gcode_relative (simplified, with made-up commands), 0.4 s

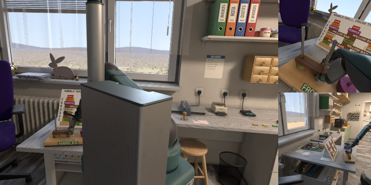R 70 727 823, -35 23 -91, 53 85 1, 24, tips 16 26 124, 24 65 126, 6 64 125. Base. Camera -350 -324 1341, 68 70 -23, 72 -69 4

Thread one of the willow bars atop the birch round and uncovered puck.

G91 G1 X9.4 Y2.0 Z0.0 A-0.1 B-0.1 C-0.8 S9.2
M100 (index) 0.3 1.8 0.2
M100 (middle) 0.2 1.0 0.6
M100 (base) -0.2 0.0 0.1
